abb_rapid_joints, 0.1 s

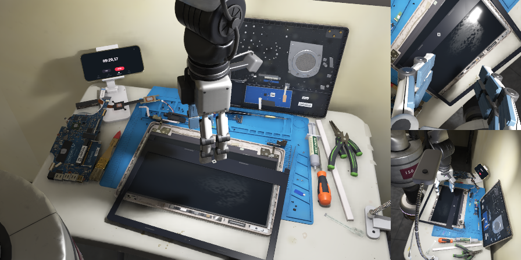R joints -9 37 115 0 28 29, 454 68 173, 1 0 -100, -35 -94 -1, 75. Torso joints 94. Camera 177 -299 688, 38 56 -74, 82 -57 0
MoveAbsJ [-9.0,36.5,115.1,0.4,27.9,29.2], vmax, fine, tool0;
g_MoveTo 74.6;
Set_torso [93.8];

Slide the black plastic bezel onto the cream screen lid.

MoveAbsJ [-5.1,37.3,124.5,-0.7,18.1,37.4], vmax, fine, tool0;
g_MoveTo 35.7;
